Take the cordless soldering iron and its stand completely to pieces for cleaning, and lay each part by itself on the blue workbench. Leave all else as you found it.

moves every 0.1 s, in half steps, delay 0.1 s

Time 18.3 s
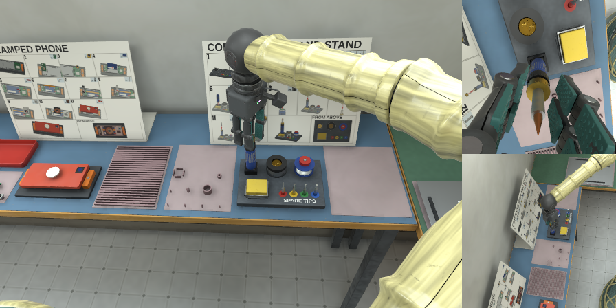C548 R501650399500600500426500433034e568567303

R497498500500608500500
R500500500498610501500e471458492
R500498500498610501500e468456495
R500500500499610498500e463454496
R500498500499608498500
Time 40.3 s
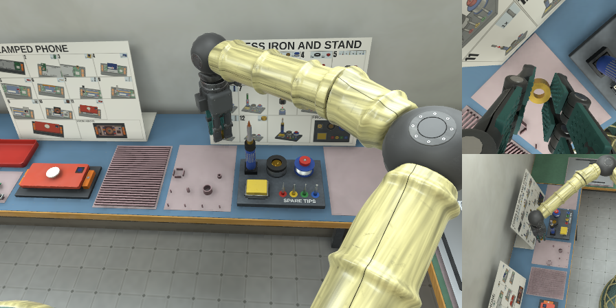C548 R481665416500600499529499404020e556588326

R494584505500562500500e493522513
R497568500500548500500e496520511
R499546498502526499500e499516506
R500528500
R500510500500502500500
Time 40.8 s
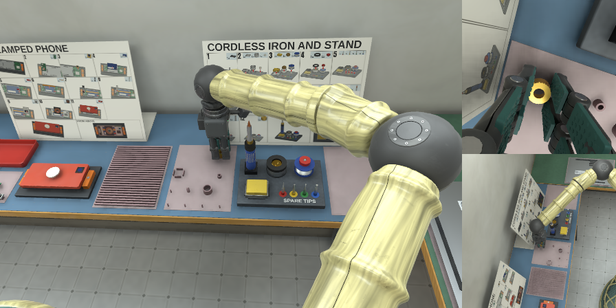C548 R481682417501600500494500400020e555593329

R500502500
hold
hold
R500500500500500500514
R500500500500500500512
hold
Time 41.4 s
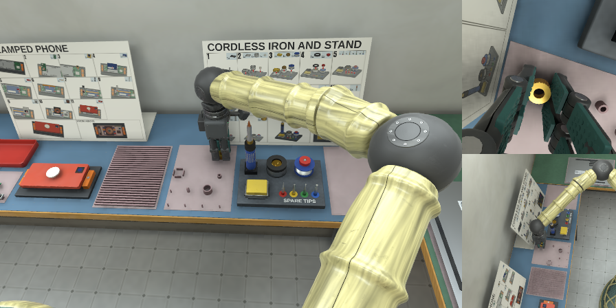C548 R481682417500600500493500400031e555593329

hold
hold
hold
R500474500500504500500
R503446498500512500500
R510420490500522500500e509454475
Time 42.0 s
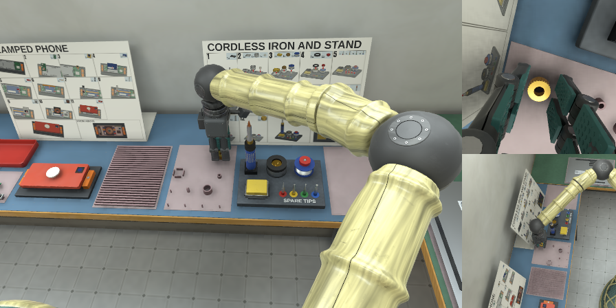C548 R481678417500600500491500400032e555592328

R518408484500532500500e515448468
R527404479500538500500e518442461
R531406475500538500500e518440455
R533408471498538501500e519442452
R538408470498538501500e520446451
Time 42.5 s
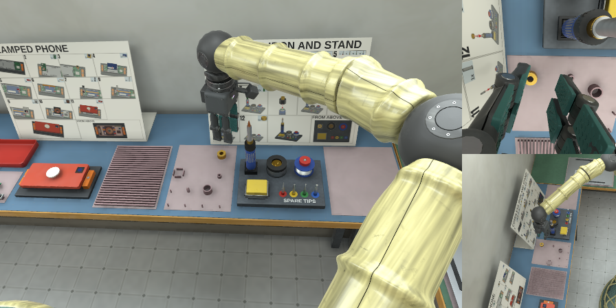C548 R488651411500600501457500410032e559574316

R539410469499538498500e519448450
R536416469499536498500e514450450
R530434474497530500500e512462460
R525456480497524500500
R515480490500514500500
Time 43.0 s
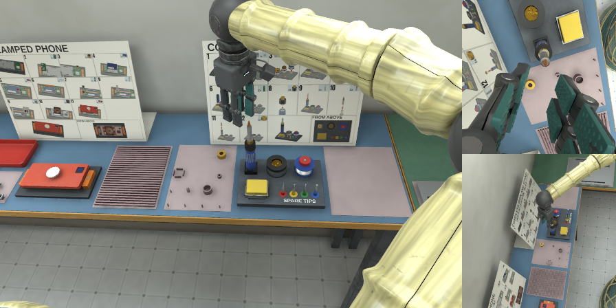C548 R497632403500600500432500426032e563563304

R505494496500504500500
hold
hold
hold
hold
R502514499500500500486
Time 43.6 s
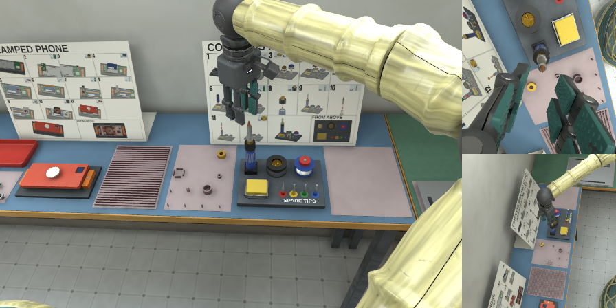C548 R497631402500600500431500428032e564562304

R504526499
R506530498
R503524498
R500514497
hold
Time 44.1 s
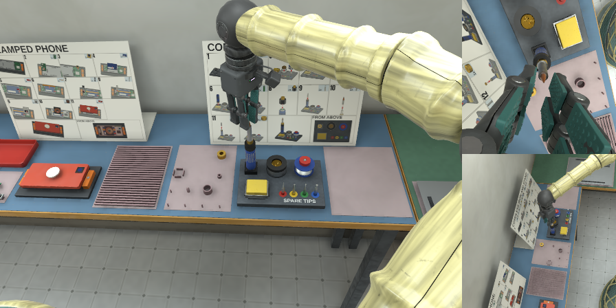C548 R498637402500600500431500428018e565564304

hold
hold
R500498500500500500482
hold
hold
hold
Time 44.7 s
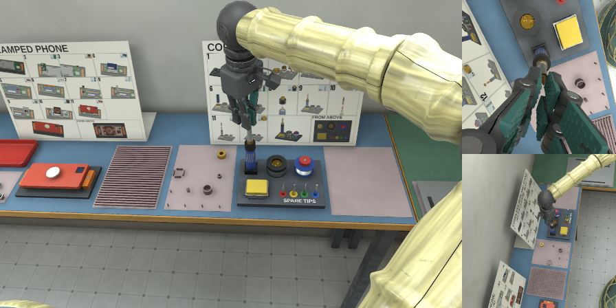C548 R498638402500600500431500428005e565564304

hold
hold
R498490501e500502500
R498478501e499498498
R500464500e496490495
R496458495e495484494
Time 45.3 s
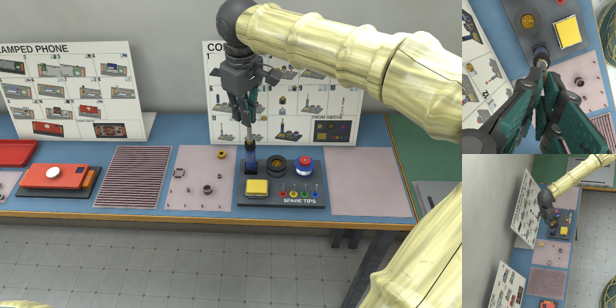C548 R498633402500600500431500428005e565563303

R482472481500498500500
R469492464500494500500
R456524451500492500500e504496492
R450554443500492500500e507508499
R450574443498492501500e507514505
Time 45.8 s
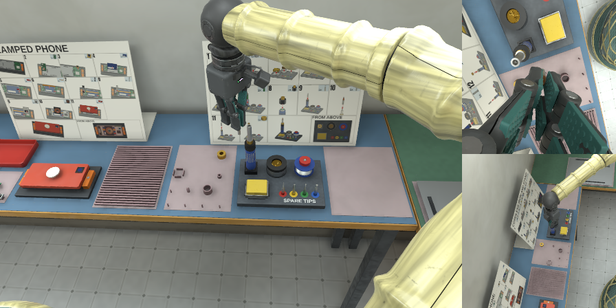C548 R489635392500600501435501424005e565561301

R451578444498492501500e505514509
R454580447498492501500e501518514
R459584451500490500500e499522518
R465590459500490500500e500528523
R471590467500492500500e498532527
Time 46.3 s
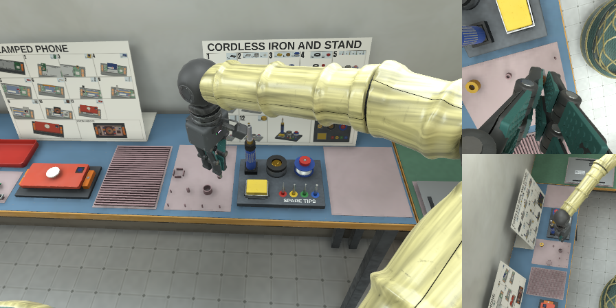C548 R478658379501600500441501419005e565566305

R481582479498494501500
R491566489498494501500
R496536495
hold
hold
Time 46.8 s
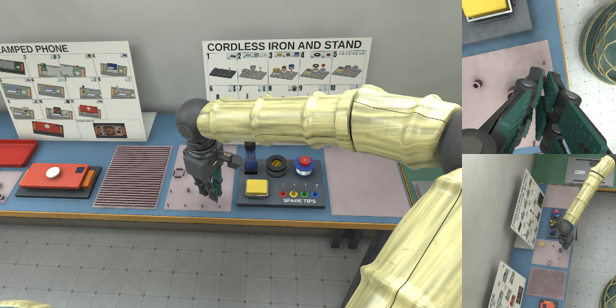C548 R475672376500600500445500417005e564571310

hold
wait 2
R506504495
R511510491
R509512493e512510496
R503514498
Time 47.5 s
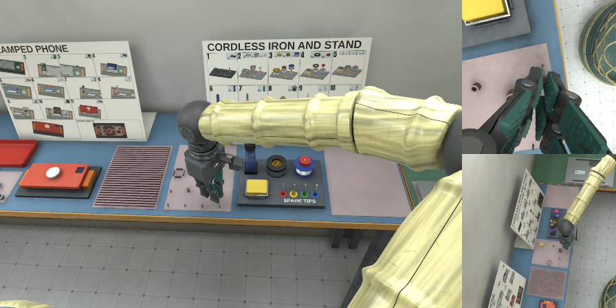C548 R476673375500600500445500417005e566572309

R500516500502500499500
R500518500
hold
hold
R500500500
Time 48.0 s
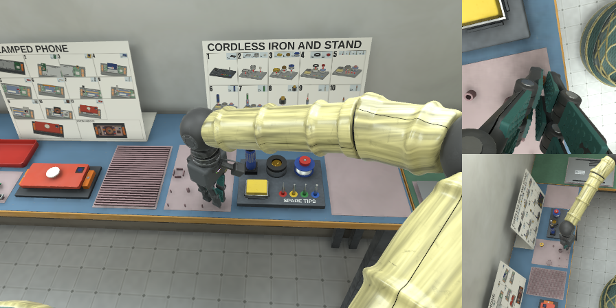C548 R477677375500600500444500417005e566573310

hold
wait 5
R500500500500500500516
hold
hold
R500500500
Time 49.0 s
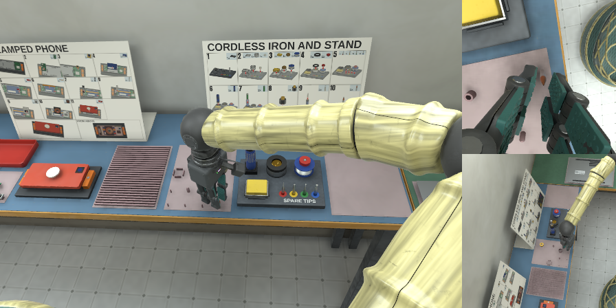C548 R477677375500600500444500417022e566573310

hold
hold
R500472500500504500500
R501442502500512500500e502474480
R504416505500530500500e499458470
R509404511498546501500e491446466
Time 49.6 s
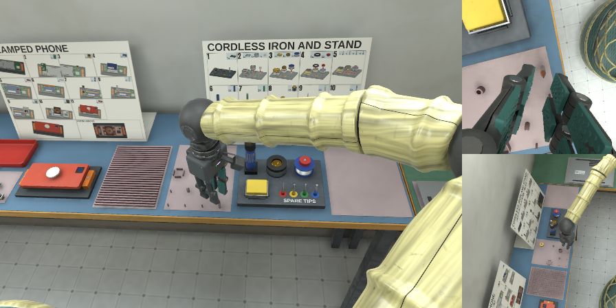C548 R477666375500600501436500423022e566568306

R517400522499554498500e488444466
R526404533499556498500
R536416546500558500500
R543424555500558500500e487466480
R551434562500556500500e487476490
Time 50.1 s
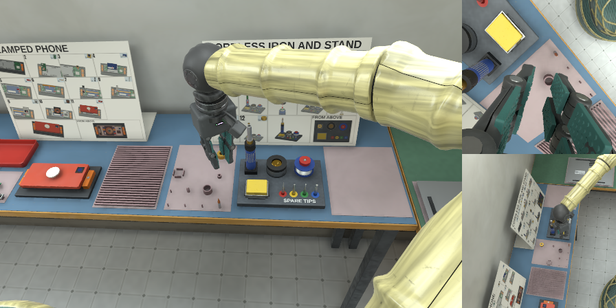C548 R485642385500600500406500466022e562555298

R556444568500556500500e485480497
R560458573500556500500e481486505
R560474573499554498500e480494513
R546502555499546498500e484500518
R527526535502536499500e490504516
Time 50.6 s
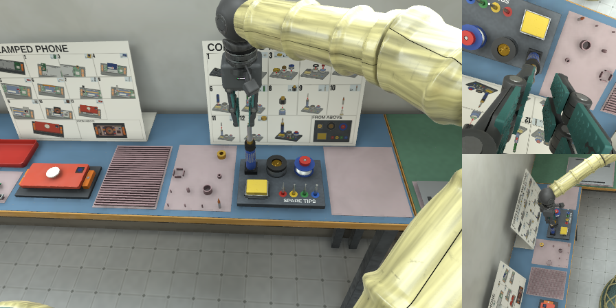C548 R501633402499600499401500515022e558552300

R512526516502520499500
hold
hold
hold
hold
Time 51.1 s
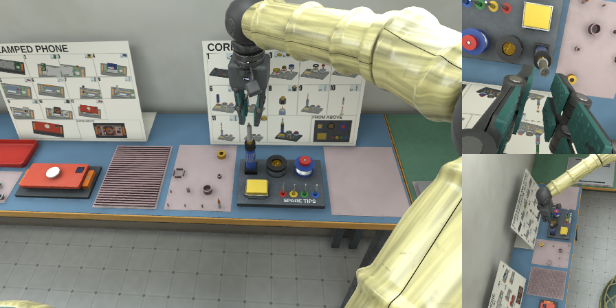C548 R502636404500600500403500524022e558553301

R499514498
R499528496
R499530496
R499524496
R498514497
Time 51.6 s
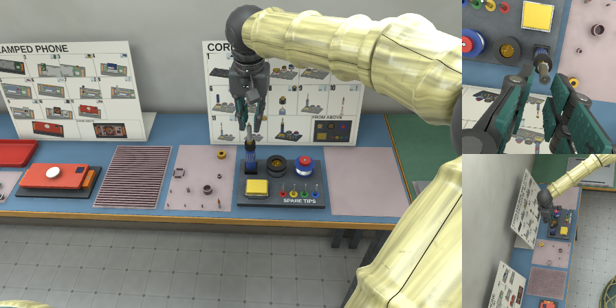C548 R502642403500600500403500523022e558554302

hold
hold
R500500500
R500500500500500500478
hold
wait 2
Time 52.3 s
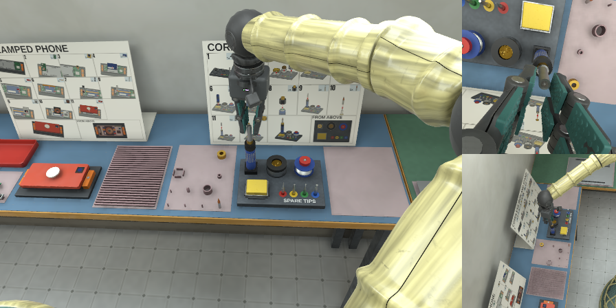C548 R502642403500600500403500523010e558554302

hold
hold
R500482500e502498496
R500462500e500490490
R500440500e496482485
R496434501500498500500e490480487
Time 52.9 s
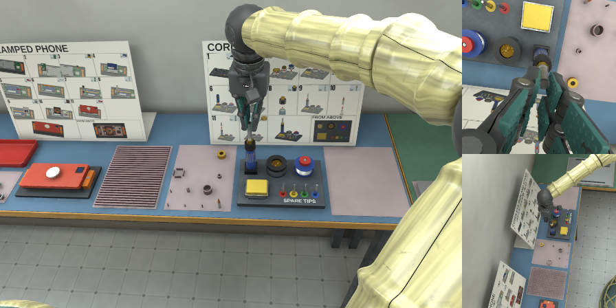C548 R502637403500600500403500524010e558552300

R476450511502486499500e482490506
R453480524500472500500e474506531
R434516536499462498500e465522553
R424538542500458500500e461534564
R421550542501456502500e461540567
